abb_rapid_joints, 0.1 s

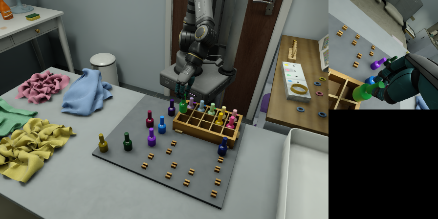R joints -29 -7 14 127 -41 40 75, 375 202 941, 0 -1 -100, 100 -8 0, 7, tips 13 28 104, 20 48 105, 5 49 106. Torso joints 473. Base. Camera 948 589 1439, -59 -50 -64, -65 76 1
MoveAbsJ [-29.0,-7.0,13.8,127.5,-40.9,40.4,75.0], vmax, fine, tool0;
g_MoveTo 7.5;
Set_thumb [12.6,28.3,104.3];
Set_index [19.8,48.2,105.2];
Set_middle [5.1,48.7,105.7];
Set_torso [472.6];
Set_base [0.0,0.0,0.0];

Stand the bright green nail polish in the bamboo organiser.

MoveAbsJ [-33.7,-2.5,21.4,125.0,-44.5,46.4,88.3], vmax, fine, tool0;
g_MoveTo 0.0;
Set_thumb [13.1,41.4,100.0];
Set_index [18.8,41.8,103.1];
Set_middle [4.8,42.0,102.9];
